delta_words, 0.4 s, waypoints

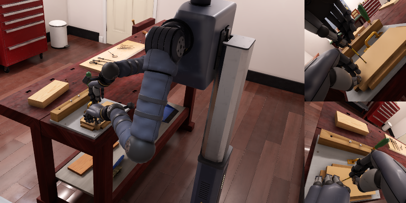R -209 733 1238, -1 100 0, -61 0 79, 0, tips 10 45 121, 22 50 123, 3 56 124, -12 51 121, -27 53 109. L -201 811 1197, -26 92 28, 63 38 -68, 1, tips 15 -39 124, 21 -55 126, 4 -55 125, -12 -56 122, -28 -58 109. Base. Camera 848, 4 50 87, 100 -7 0

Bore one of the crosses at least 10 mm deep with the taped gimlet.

R right 3 up 42 away 2 ccw 22 open 32t505483503i500515503m500513500r500513500l500513500 L right 1 down 8 near 2 tipnear 1 open 17t500518503i500500500m500500500 B500500500
